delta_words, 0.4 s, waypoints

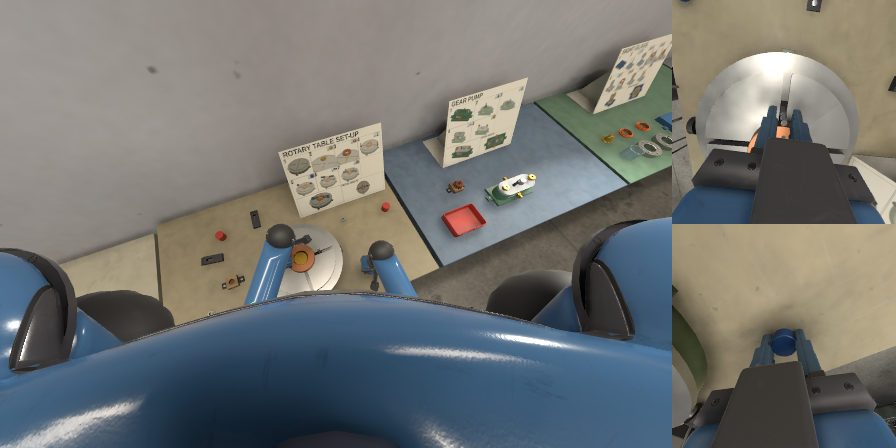R 139 884 213, 0 100 0, 100 0 5, 33. L -195 791 213, -20 98 -7, -32 0 95, 21. Base. Camera 899, 0 91 42, 100 0 0

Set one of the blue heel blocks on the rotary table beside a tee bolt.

R up 13 away 1 cw 5 close 32 L up 14 tipaway 0 B500500500
